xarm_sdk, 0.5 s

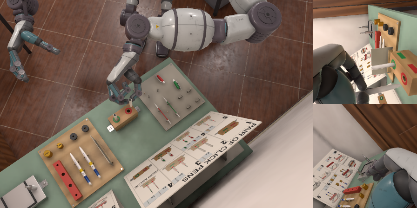R 761 -260 962, 53 81 -26, 84 -55 0, 119, tips 21 -14 152, 30 130 154, 6 130 155. L 844 86 942, 71 51 -48, -62 78 -10, 0, tips 24 -46 133, 28 -70 136, 9 -56 78. Base. Camera 1156 226 1838, -34 -5 -94, -17 99 0
right.set_servo_cartesian([761.1, -260.5, 962.2, 178.9, -74.7, 57.9])
right.set_gripper_position(850)
right.move_thumb(21.4, -13.6, 151.9)
right.move_index(29.9, 129.6, 153.6)
right.move_middle(5.8, 130.3, 154.5)
left.set_servo_cartesian([844.0, 86.3, 942.5, -168.8, 60.7, -131.6])
left.set_gripper_position(0)
left.move_thumb(24.1, -45.5, 133.0)
left.move_index(27.6, -69.8, 135.6)
left.move_middle(8.8, -56.3, 78.2)
base.move(0.0, 0.0, 0.0)

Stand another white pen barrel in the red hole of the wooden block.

right.set_servo_cartesian([760.9, -260.5, 962.3, 178.9, -74.8, 58.0])
right.move_thumb(21.2, -13.5, 151.9)
right.move_index(30.0, 129.5, 153.6)
right.move_middle(5.7, 130.2, 154.5)
left.set_servo_cartesian([850.5, 72.7, 938.1, -165.8, 67.8, -129.8])
left.set_gripper_position(2)
left.move_thumb(24.3, -49.2, 131.2)
left.move_index(28.2, -65.9, 133.6)
left.move_middle(8.8, -56.3, 78.1)
base.move(-0.1, 0.1, 0.0)
